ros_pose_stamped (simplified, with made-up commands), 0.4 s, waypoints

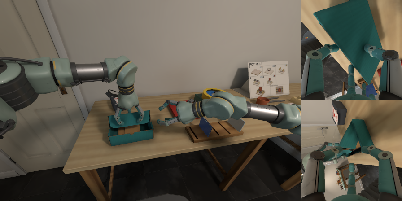R 501 -145 148, 52 68 -52, -66 -6 -74, 55, tips 0 -35 147, 31 18 146, -31 18 147. L 536 7 135, 11 1 -99, 99 4 11, 71, tips 0 43 147, 37 -23 147, -37 -23 146. Camera 114 -18 482, 84 -15 -52, -18 -98 0
right_pose: {position: {x: 0.5011, y: -0.1452, z: 0.1484}, orientation: {x: -0.728, y: 0.480, z: -0.035, w: 0.488}}
right_gripper: {position: 0.0553}
right_thumb: {thumb_x: 0.0000, thumb_y: -0.0351, thumb_z: 0.1470}
right_index: {index_x: 0.0308, index_y: 0.0178, index_z: 0.1463}
right_middle: {middle_x: -0.0313, middle_y: 0.0182, middle_z: 0.1469}
left_pose: {position: {x: 0.5361, y: 0.0071, z: 0.1348}, orientation: {x: 0.690, y: 0.721, z: 0.040, w: 0.036}}
left_gripper: {position: 0.0711}
left_thumb: {thumb_x: 0.0000, thumb_y: 0.0433, thumb_z: 0.1466}
left_index: {index_x: 0.0373, index_y: -0.0232, index_z: 0.1465}
left_middle: {middle_x: -0.0369, middle_y: -0.0231, middle_z: 0.1465}

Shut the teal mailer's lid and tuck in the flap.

right_pose: {position: {x: 0.5074, y: -0.1665, z: 0.1784}, orientation: {x: -0.871, y: 0.327, z: -0.152, w: 0.334}}
right_gripper: {position: 0.0561}
right_thumb: {thumb_x: 0.0000, thumb_y: -0.0352, thumb_z: 0.1470}
right_index: {index_x: 0.0316, index_y: 0.0184, index_z: 0.1461}
right_middle: {middle_x: -0.0316, middle_y: 0.0183, middle_z: 0.1462}
left_pose: {position: {x: 0.5278, y: 0.0066, z: 0.1148}, orientation: {x: 0.685, y: 0.715, z: 0.098, w: 0.098}}
left_gripper: {position: 0.0696}
left_thumb: {thumb_x: 0.0000, thumb_y: 0.0423, thumb_z: 0.1466}
left_index: {index_x: 0.0384, index_y: -0.0198, index_z: 0.1465}
left_middle: {middle_x: -0.0380, middle_y: -0.0218, middle_z: 0.1461}
